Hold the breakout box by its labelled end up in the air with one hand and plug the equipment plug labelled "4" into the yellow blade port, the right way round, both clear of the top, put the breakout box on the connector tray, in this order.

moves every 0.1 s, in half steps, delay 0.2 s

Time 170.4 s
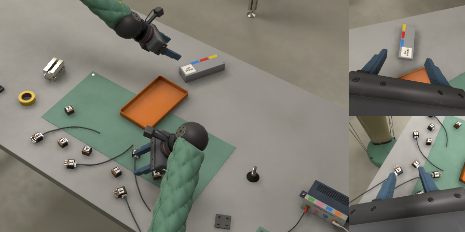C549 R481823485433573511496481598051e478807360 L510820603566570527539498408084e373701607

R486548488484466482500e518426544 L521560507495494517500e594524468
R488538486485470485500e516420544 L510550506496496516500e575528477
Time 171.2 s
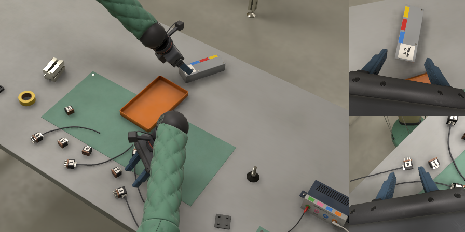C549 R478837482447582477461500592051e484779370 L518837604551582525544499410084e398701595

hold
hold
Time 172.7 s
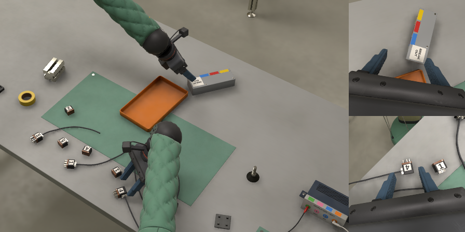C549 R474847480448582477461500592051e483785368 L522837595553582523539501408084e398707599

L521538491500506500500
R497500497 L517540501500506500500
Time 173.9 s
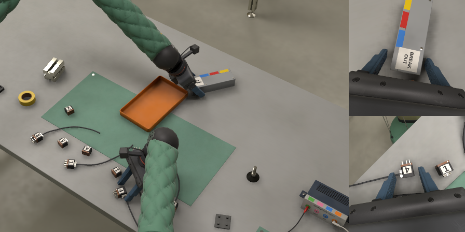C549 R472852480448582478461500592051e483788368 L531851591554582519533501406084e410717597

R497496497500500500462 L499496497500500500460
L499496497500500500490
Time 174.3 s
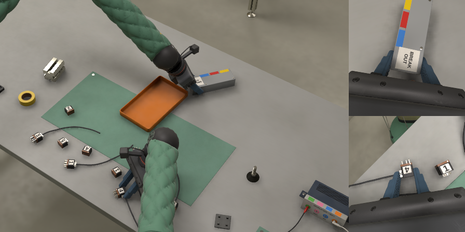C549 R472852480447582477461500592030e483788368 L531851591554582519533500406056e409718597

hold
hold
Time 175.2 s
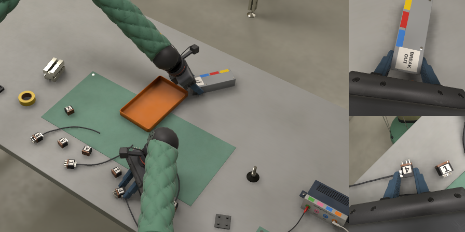C549 R472852480447582477461500592030e483788368 L531851591554582519533500406056e409718597

L499494497
hold
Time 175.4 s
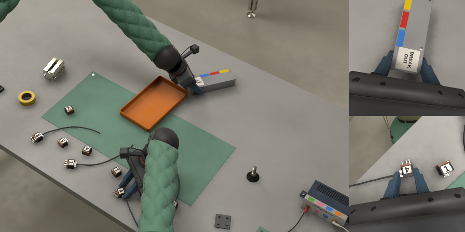C549 R472852479447582478461500592030e483788367 L531851591554582519533500406056e409717597

hold
R499492497 L497486497
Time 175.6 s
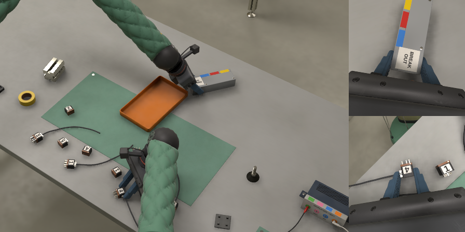C549 R472852479447582477461500592030e483788367 L531851591554582519533500406056e410717597

R499484497501498498500 L496474498e512500492
R501474498503492493500 L497458497495496502500e502496496
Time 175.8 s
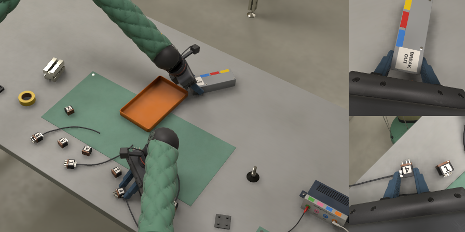C549 R472852479447582477461500592030e483788367 L531851591554582519533500406056e410717597

R501468498505486487500 L494446498491490507500e496496500
R503464499510480482500 L493442497485486509500e499494497
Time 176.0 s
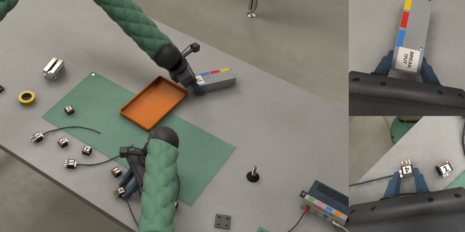C549 R472850479448583477460500592030e483787367 L531849591553582519533500406056e409716597

R505464498512474477500 L493440495482484512500e498494499
R505464498513472475500 L494442493482482512500
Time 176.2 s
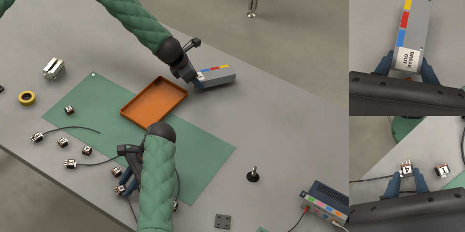C549 R473847479454586476455500589030e483784367 L531843591550585517537497407056e406715597

R505464498511472474500 L494440493481482514500
R506464500511472474500 L493442495481482514500
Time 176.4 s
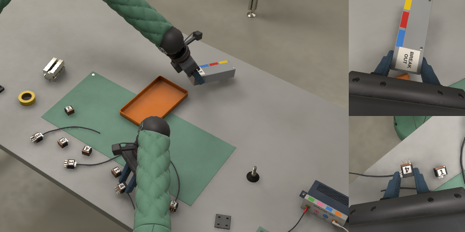C549 R473843479464590476446501584030e484780367 L530838591545588514543492410056e404712598

R506464502513472475500 L493442495482482512500
R504462502513472475500e501462498 L492440492482482512500e507514503
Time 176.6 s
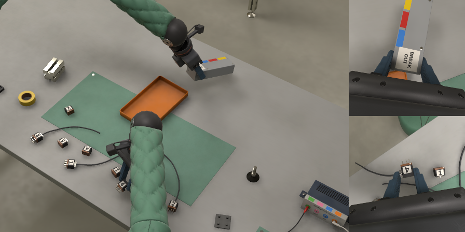C549 R474840479475594477438503579030e484775366 L530832590539591511549489414056e402711599

R504462500513474475500 L493438491479484513500
R506460502513474475500 L492438488479484513500
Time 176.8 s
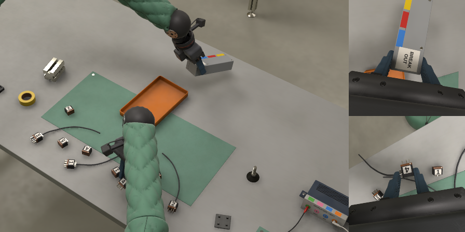C549 R475837480483596478432505574030e484771365 L529828590536593508554486417056e400712600

R506462502511472474500 L490442487482482512500
R502462505511472474500 L489444485482482512500
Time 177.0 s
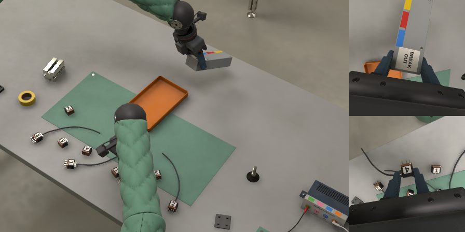C549 R475834480494598482426508567030e484767364 L529822589531595503560483422056e398712601

R501462507513472475500 L488442482481482514500
R501462509513472475500 L484442480481482514500
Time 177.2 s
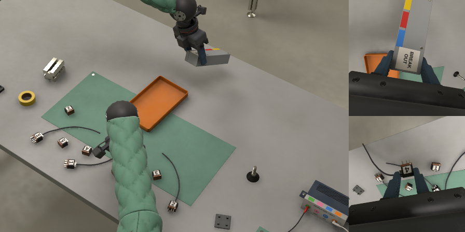C549 R476830481505599486421512560030e484763363 L528817588526597498565481427056e397712602

R500462511513472475500 L482442475482482512500
R497462512513472475500 L480446470482482512500e512498492
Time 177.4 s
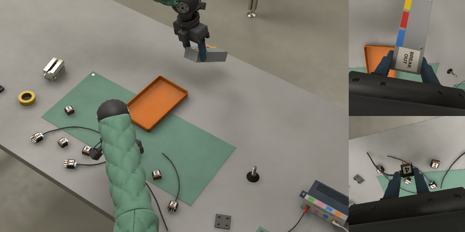C549 R477825482517598492416518550030e484760362 L527810586520598491572479434056e396712602

R496462516513474475500e497474497 L477450467481484514500e515498491
R492464518511474474500 L475456461481484514500e511500494
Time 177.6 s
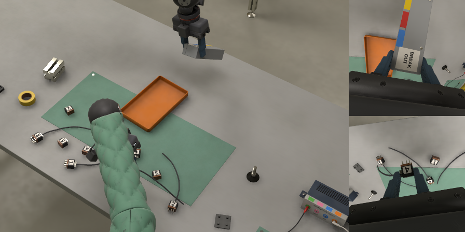C549 R477822483526596499413524542030e483757360 L525805584517598486578478441056e394711603

R493466521511472474500 L472458458479482513500e508502497
R490470524513472475500 L468464456481482514500
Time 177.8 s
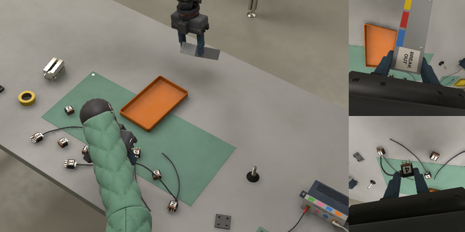C549 R476818485535594506412531535030e483753359 L523800580512597480582479447056e394709602

R489470526513472475500 L469468455481482514500
R487470527513472475500 L468470452481482514500
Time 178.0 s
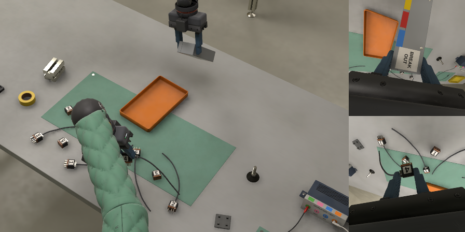C549 R476815488542590513411538527030e483750359 L520796576509596474586479454056e392708603

R486474529513474475500 L468472452482482512500
R485476531513474475500 L467474449479482513500
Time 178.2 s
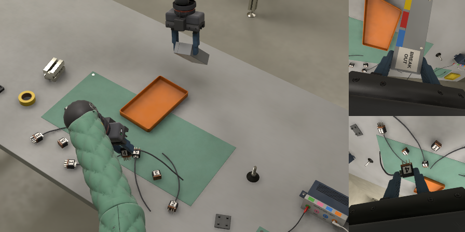C549 R475812491548585522413544520030e482749359 L517794571506594468590481461056e391708603

R485478531513472475500 L467476449479482513500
R482478532513472475500 L467478449481484514500
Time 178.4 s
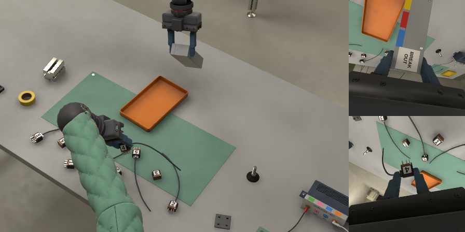C549 R473810494553579530415551514030e482748359 L514791566505592462593482469056e389708604

R482480532513472475500 L469478450481484514500e502520510
R480480533513472475500 L468478447481482514500e499534519
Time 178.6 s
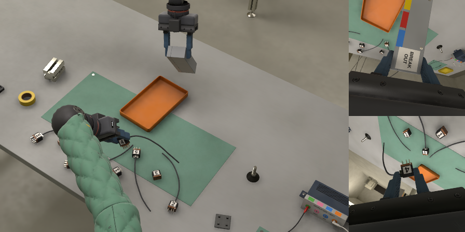C549 R472808497556573539419558508030e482748359 L511790561503589455596485476056e387709605

R480482533513472475500 L467480449479482513500
R481482535513472473500e501514507 L465480449479482513500
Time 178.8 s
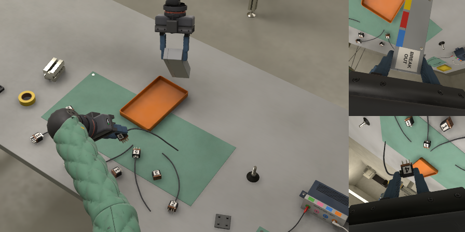C549 R470806501558566548424565503030e482748359 L507788556501586449598489483056e385709606

R482480534513472473500 L467480449479482513500e496528514
R481480531513472475500 L467480449481482514500e496542520
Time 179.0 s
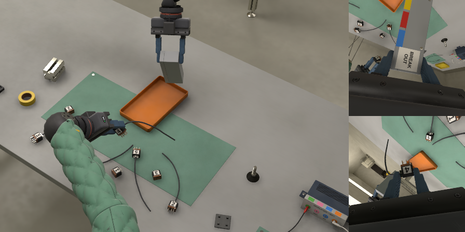C549 R469805504559560554429570500030e483749359 L505786552500583445599492488056e383713609

R482480532513472475500 L467482449481482514500
R483482534513472475500 L469482450481482514500
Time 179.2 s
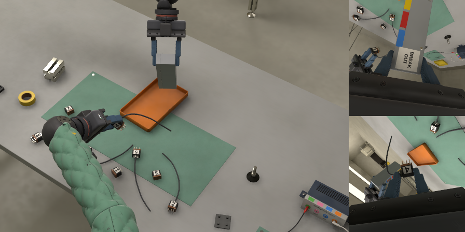C549 R467803508558550565438578495030e483749360 L501784546500578437600497497056e380715611

R487484536513472475500 L470480448479482513500e494532515
R496486531513472475500 L469480450479484513500e492548520
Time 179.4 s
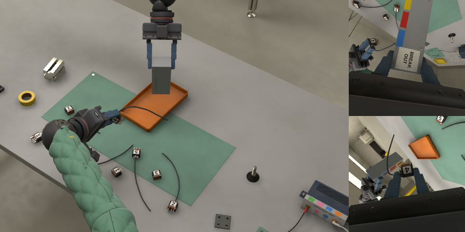C549 R465801512555542572446584493030e483751359 L498783541501574432600502503056e378719614

R504490526513472475500 L468482452479484513500
R510494517513472475500 L472482453481482514500
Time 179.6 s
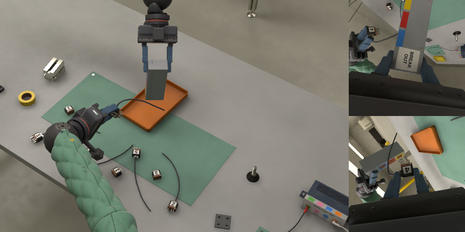C549 R464800515552536577452587492030e483754359 L496782537502570429599506508056e375721615

R510494508513474475500 L475482457481482514500
R508494501511476479500 L479486467485486511500
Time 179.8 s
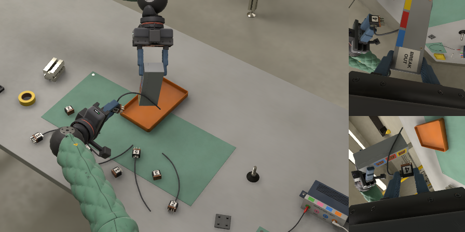C549 R465799519545526585463592491030e483757357 L492780531503563423598513515056e373726618

R504496502508480482500e498534480 L485490479485488509500e504510502
L492492488e508512501
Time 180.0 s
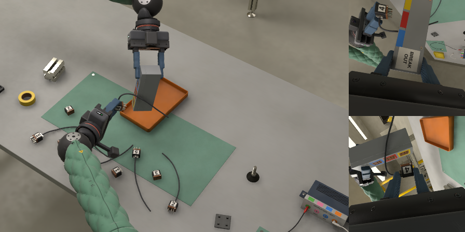C549 R466799520540519590472596492030e483761354 L490779527505559419596519520056e371727619

R498498499502496496500 Le512504498
hold
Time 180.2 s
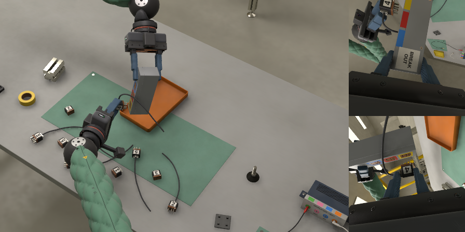C549 R467799520535515593478597493030e483765351 L489778525507555417595523523056e369728619

hold
hold
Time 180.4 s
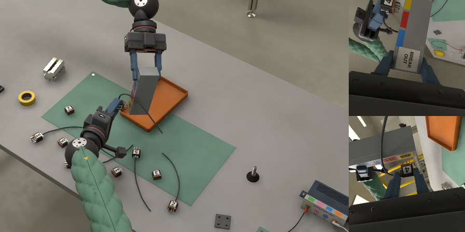C549 R467799520534514593479597493030e483765351 L489778525507555417595523523056e369729620

hold
L497496497
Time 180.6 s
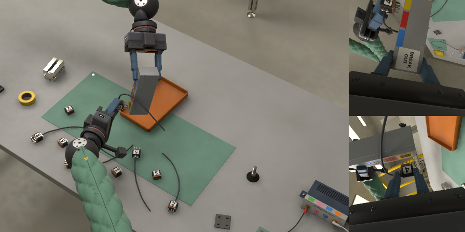C549 R467799520534514593479597493030e483765351 L489778525507555416595523523056e369729620

hold
L497496497
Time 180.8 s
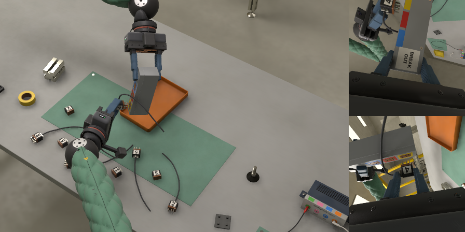C549 R467799520534514593479597493030e483765350 L489778525507555417595523523056e369729620

hold
hold
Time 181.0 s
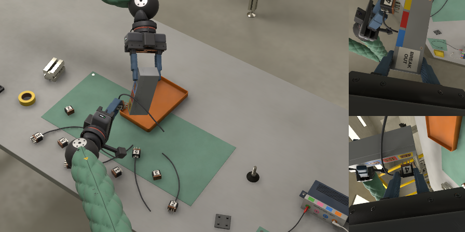C549 R467799520534514593479597493030e483765351 L489778525507555417595523523056e369729620

R504498500503500499500
R508502501
R510502502
